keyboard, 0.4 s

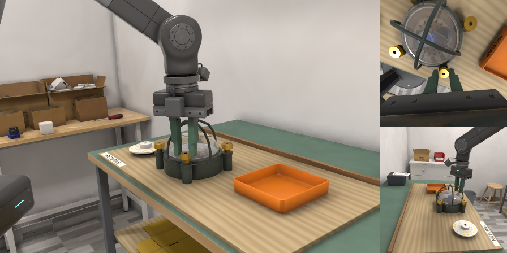R -20 218 678, 0 100 0, 91 0 -42, 23. Camera 298, -1 24 97, 100 5 0

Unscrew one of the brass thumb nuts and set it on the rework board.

> d1 q44 z10
